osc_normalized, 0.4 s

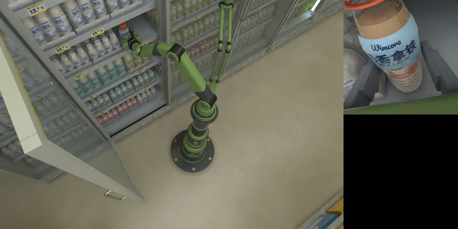R 564 -319 61, 65 -68 -34, -72 -69 1, 63. Camera 71 613 1167, 8 -39 -92, -98 -21 0

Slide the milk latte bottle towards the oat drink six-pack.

[0.004, -0.004, 0.002, 0.001, 0.001, 0.014, 0.55]
